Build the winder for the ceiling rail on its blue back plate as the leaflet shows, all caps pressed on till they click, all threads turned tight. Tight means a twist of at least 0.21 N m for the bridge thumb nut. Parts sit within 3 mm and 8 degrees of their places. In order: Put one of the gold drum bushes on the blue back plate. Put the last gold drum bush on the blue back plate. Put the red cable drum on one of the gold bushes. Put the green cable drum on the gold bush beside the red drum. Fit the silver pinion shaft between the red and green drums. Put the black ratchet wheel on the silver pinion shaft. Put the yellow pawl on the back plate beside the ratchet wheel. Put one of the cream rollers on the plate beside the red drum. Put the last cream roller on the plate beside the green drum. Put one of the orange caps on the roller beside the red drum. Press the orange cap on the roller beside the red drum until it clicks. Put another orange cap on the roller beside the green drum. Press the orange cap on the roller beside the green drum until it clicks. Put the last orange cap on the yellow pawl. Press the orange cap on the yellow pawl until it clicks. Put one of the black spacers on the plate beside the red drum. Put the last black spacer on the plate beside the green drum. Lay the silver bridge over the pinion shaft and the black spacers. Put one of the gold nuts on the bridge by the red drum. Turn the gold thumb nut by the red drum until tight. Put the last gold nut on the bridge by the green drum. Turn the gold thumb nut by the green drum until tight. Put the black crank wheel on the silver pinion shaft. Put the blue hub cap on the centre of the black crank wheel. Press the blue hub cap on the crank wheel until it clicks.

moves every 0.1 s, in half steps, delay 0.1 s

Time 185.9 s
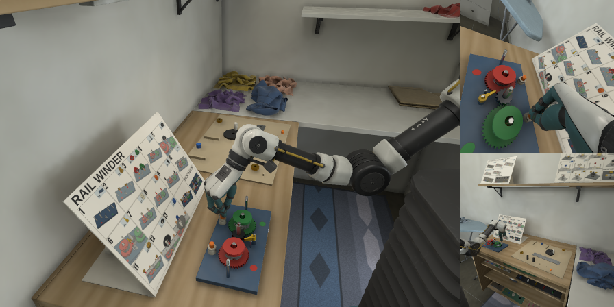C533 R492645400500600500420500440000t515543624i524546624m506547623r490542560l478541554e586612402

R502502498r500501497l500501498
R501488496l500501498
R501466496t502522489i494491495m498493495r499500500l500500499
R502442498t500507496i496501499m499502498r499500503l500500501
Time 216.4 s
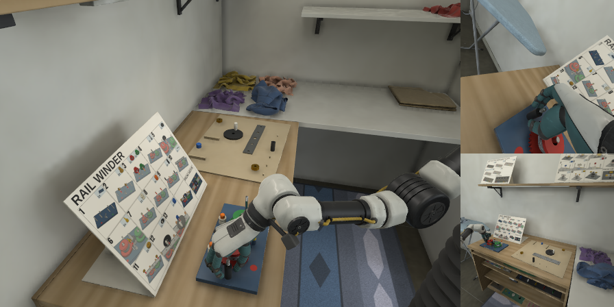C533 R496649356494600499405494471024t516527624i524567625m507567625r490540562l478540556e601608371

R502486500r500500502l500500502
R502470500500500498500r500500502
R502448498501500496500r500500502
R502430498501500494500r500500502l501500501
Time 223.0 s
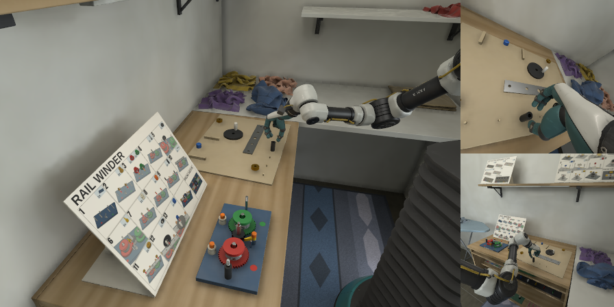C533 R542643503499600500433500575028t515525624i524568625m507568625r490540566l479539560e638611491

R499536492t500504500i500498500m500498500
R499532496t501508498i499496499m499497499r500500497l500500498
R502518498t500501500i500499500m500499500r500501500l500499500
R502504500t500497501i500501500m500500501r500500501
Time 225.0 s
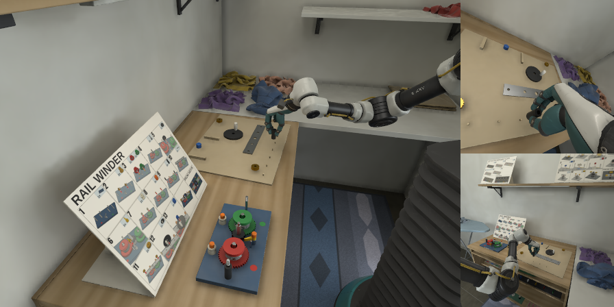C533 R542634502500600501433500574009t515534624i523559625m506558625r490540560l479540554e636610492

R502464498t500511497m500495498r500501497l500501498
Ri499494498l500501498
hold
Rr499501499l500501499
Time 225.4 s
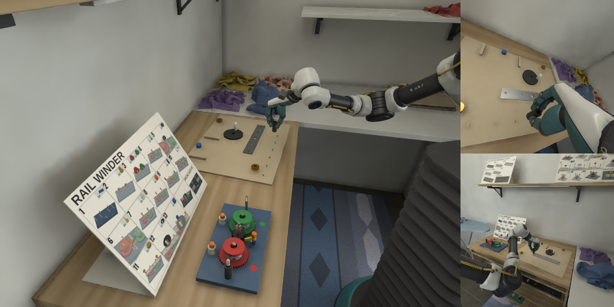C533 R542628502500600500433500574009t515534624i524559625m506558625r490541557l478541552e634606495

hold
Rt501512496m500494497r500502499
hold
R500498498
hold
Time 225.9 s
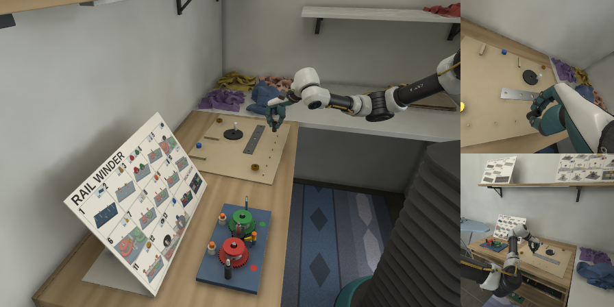C533 R542628502501600500433500574009t515534624i524559625m506558625r490543556l478542551e634606495

hold
hold
R493496475500494500500
R485496450500486502500
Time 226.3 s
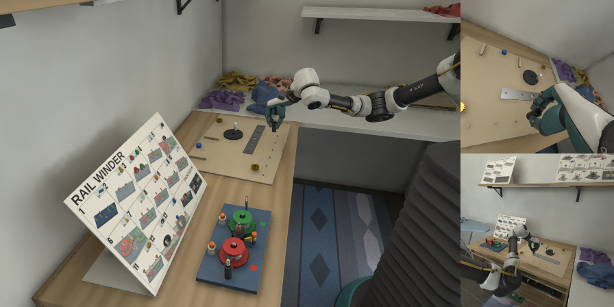C533 R541628502501600500433500574009t515534624i524559625m506558625r490543556l478542551e634606495

R475498419500480502500
R469498400500474502500
R463498389500470502500
R463498389500470502500
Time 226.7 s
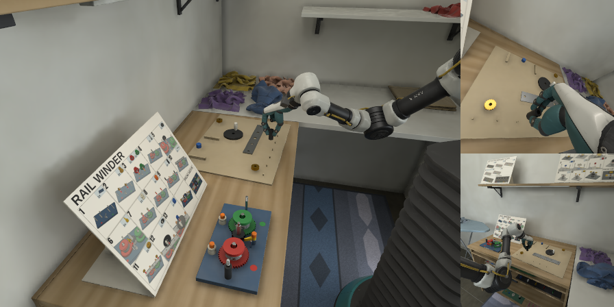C533 R534628482499600500420499560009t515534624i524559625m506558625r490543556l478542551e626617474

R463500389500470500500
R465498388498468500500
R465498388498468502500
R465498388501470504500
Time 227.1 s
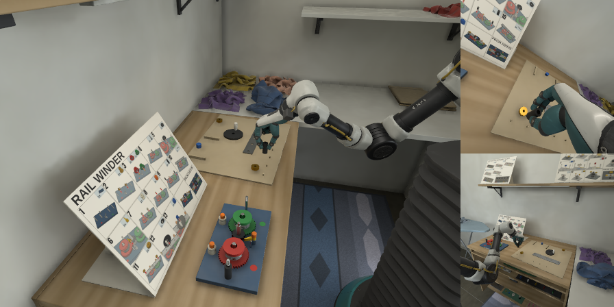C533 R527629458499600500408499540009t515534624i524559625m506558625r490543556l478542551e619621452

R465498386500470502500
R463498387500470502500
R464498391500470502500
R465500388500470502500t499512496i499494498m500495498
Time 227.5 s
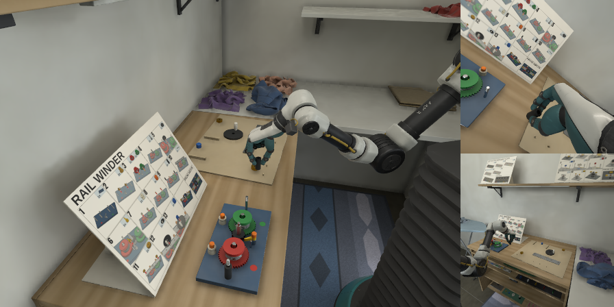C533 R518629435498600500402498519009t515534624i524559625m506558625r490543556l478542551e614618432

R466498392500470502500
R469498396498472502500
R477502421499478504500
R486508448499486504500
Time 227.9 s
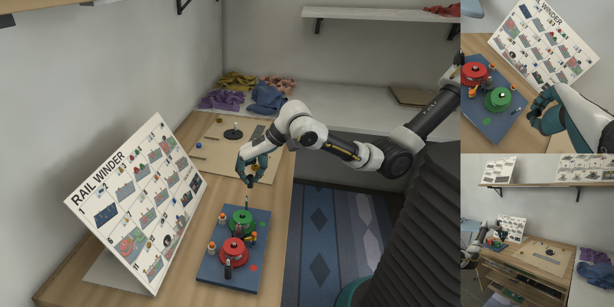C533 R512630414497600499400497499009t514535624i524559625m506558625r490543556l478542551e610613420

R493506475500494502500
hold
hold
R504498499498500500500
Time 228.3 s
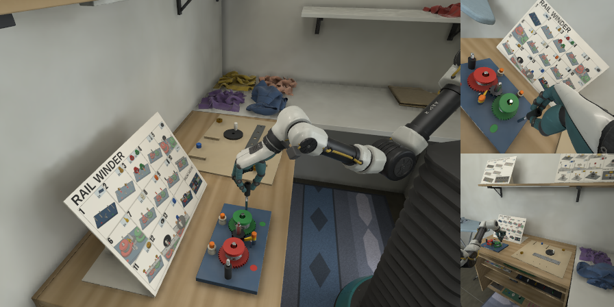C533 R510631411496600500400496497009t514535624i524559625m506558625r490543556l478542551e610612418

hold
hold
Rt501511496m500494497
hold
hold
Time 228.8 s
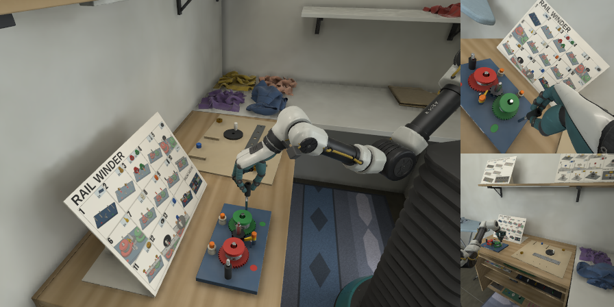C533 R511631411496600499400496497009t515534624i524559625m506558625r490543556l478542551e610612418

R502494500
hold
hold
R504498499
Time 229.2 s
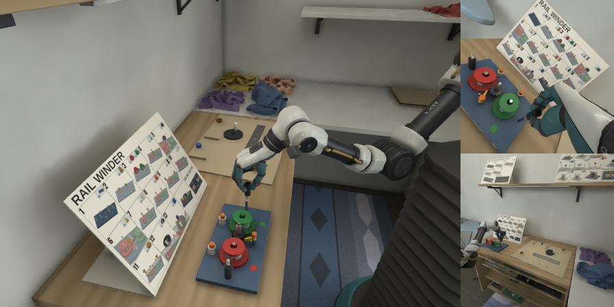C533 R510631411496600499400496497009t515534624i524559625m506558625r490543556l478542551e610612418

hold
R502500500
R500506498502500502500
R500512498
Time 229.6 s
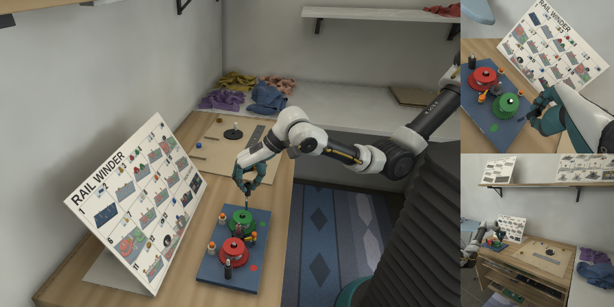C533 R510632411496600499400496497009t515534624i524559625m506558625r490543556l478542551e611613418

R502512498500500502500
R504508499500500502500
hold
R504498497500500502500
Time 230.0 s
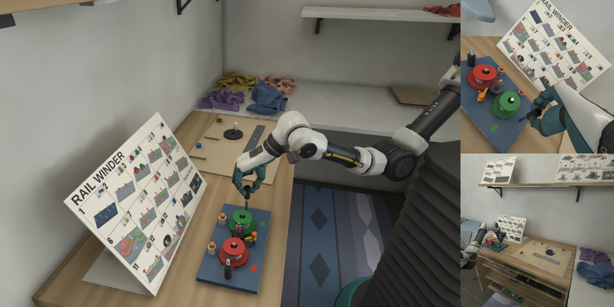C533 R510634411495600500400495497009t515534624i524559625m506558625r490543556l478542551e612613418

R502496498
hold
R502506500
R502522500
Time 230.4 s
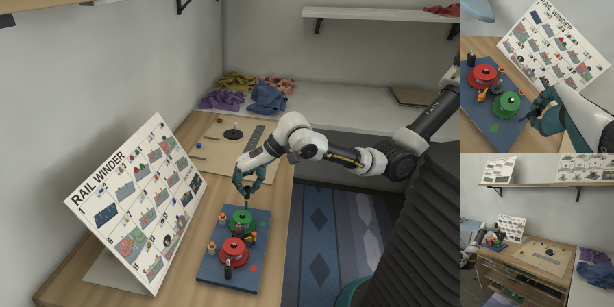C533 R510635411494600500400494497009t515534624i524559625m506558625r490543556l478542551e612614418

R502538500
R502544500
R504544499
R504540497t502512497i498493498
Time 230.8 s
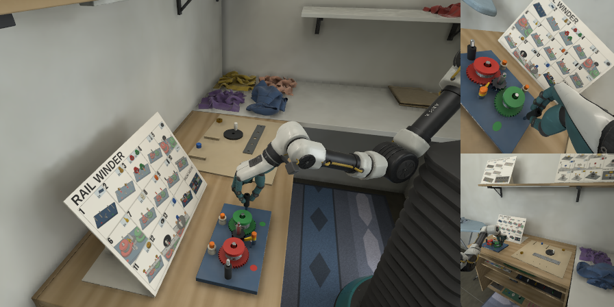C533 R510644411495600500400495497009t515534624i524559625m506558625r490543556l478542551e614616419

R502528500
R502512500
hold
hold
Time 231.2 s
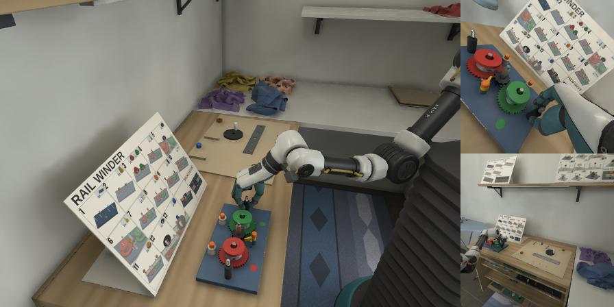C533 R510648411494600500400494497009t516534624i523559625m506558625r490543556l478542551e615616420

Rt500506498i500496499m500497499
Rt499500500i500499500m500499500
Rt500498500i500502500m500502500
Rt500496500i499504500m500504500
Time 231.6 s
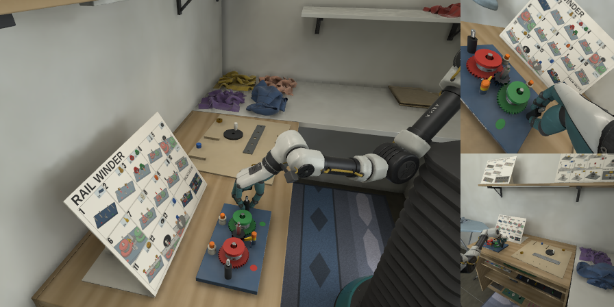C533 R510648411494600500400494497011t516533624i524559626m506558625r490543556l478542551e615616420

Rt500494500i500507500m500507500r500499502l500499501
Rm500507500r500497503l501497503
Rt500498500i500503500m500504500r500498506l501498505
Rr500499504l500499503
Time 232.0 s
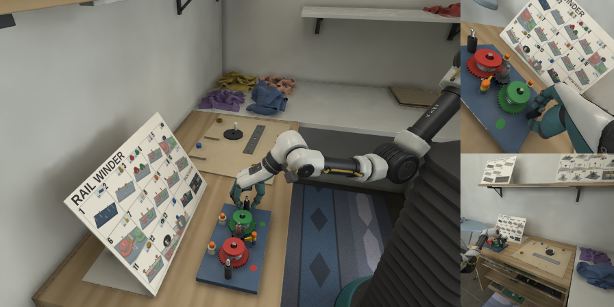C533 R510648412494600500400494497024t515528624i524566626m506566625r490541558l479539553e615616420

Rl500500502
Rr500500502l500500502
R502486498
R502470498502500498500r500500502
R502450498501500496500r500500502l501500502
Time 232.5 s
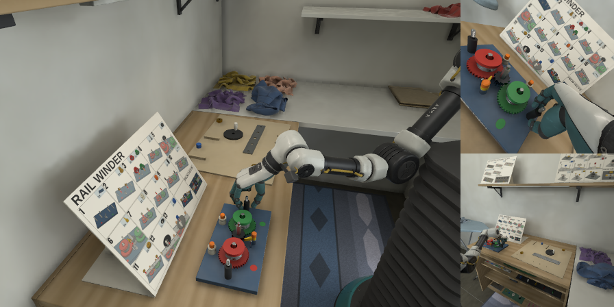C533 R510648411495600500400495497024t515528624i523566626m506566625r490540563l478539557e615616420

R502432498501500494500r500500502
R502430498t500488500i500512500m500512500r500500502l500500502
R500442498501500496500t500487500m500513500l500500501
R502466500501500496500
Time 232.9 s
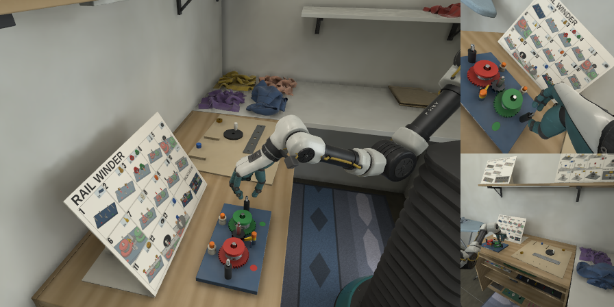C533 R510636411498600500400498497029t515525624i523569626m507570625r490540565l479539559e611613418

R502482500i500503500m500503500
R504494499500500498500
hold
hold
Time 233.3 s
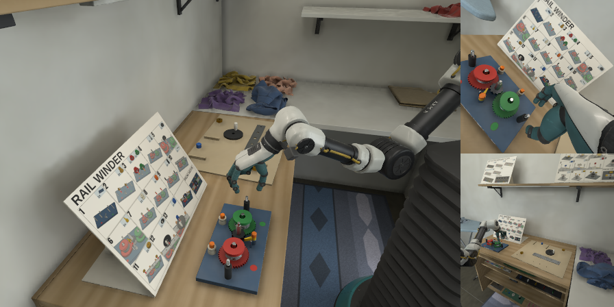C533 R510632411500600500400500497049t515515624i523578626m507579625r490540566l479539560e609611418

Rt499499500i500502500m500499500
Rt500493501i499509501m499491497
Rt500484501i496518501m498474480
Rt500478499i494522498m499468462
Rt500481498i494516497m501478458
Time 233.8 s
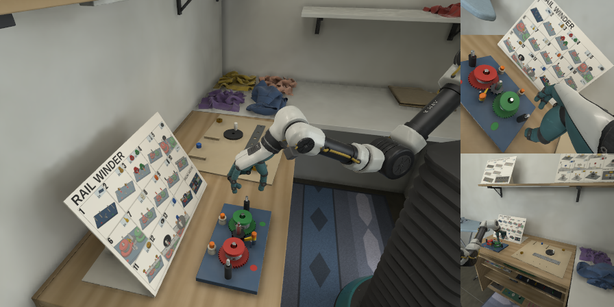C533 R510632411500600500400500497058t515503625i521594627m505558611r490540566l479539560e609611418

Ri496508497m501492472
Rm501498491
Rm500500496
Rm500500498
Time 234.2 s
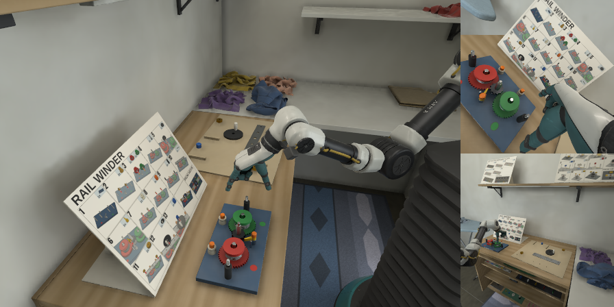C533 R510632411500600500400500497071t515488623i516605623m506544576r490540566l479539560e609611418

hold
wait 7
R504496522500502500500t500512501i499485502
R507496550500504500500t500516500i499481496
R513498579500506500500t500514498i500484493
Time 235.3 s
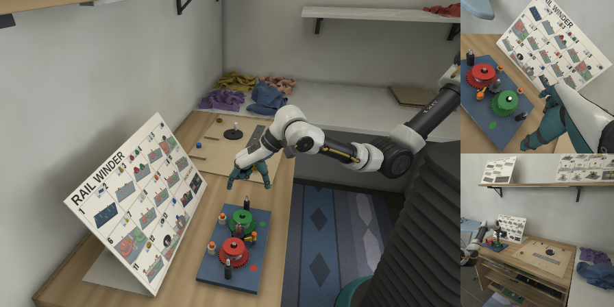C533 R511632416500600500400500498053t515499624i515591624m506543575r490540566l479539560e609612421

R516500601500508500500t500510493i501488485
R516498611500510500500t500511485i500496492
R517498613500512500500i500497493
R517498613500510500500t500503499i500497497m500500499
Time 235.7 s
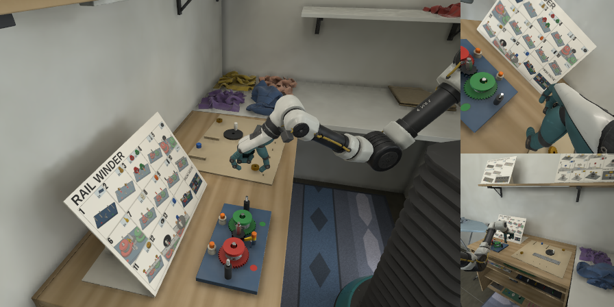C533 R514632439500600500400500505033t516514611i515580611m506543575r490540566l479539560e611616439

R517498613500510500500t500499501i501499497
R517498613500510500500t500501498i500499500
R517496613500510500500t500505496i500497501m500500498r500500498l500500499
R517496613500510500500t500501496i500501500m500500501r499500500l501500500
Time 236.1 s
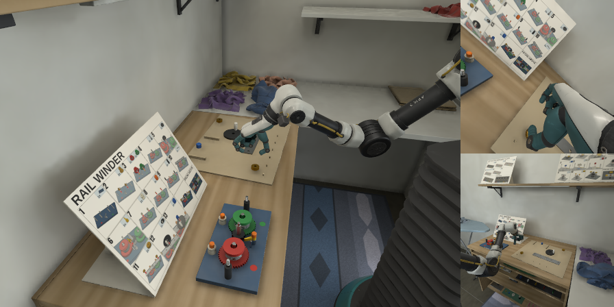C533 R516633460500600500401500511031t516515610i516578609m506543574r490540566l479539559e613616454

R518498611500510502500t499501501i500498499m500500501l500500499
R519498612500512502500t500498499i500502499r500500501l500500501
R517496613500512500500
R517496613500510500500
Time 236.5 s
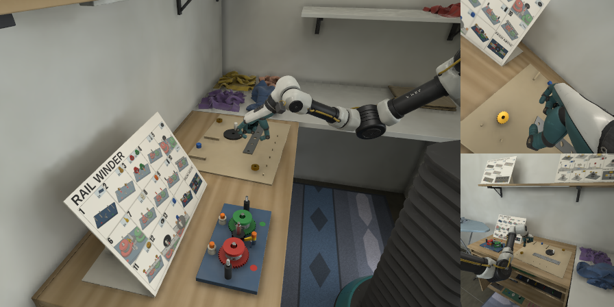C533 R520633487500600500402500520031t515515608i516578608m506543574r490540566l479539560e620610480

R517498613502510500500
R517498613500510500500
R516498611500510500500
R515506603500510502500
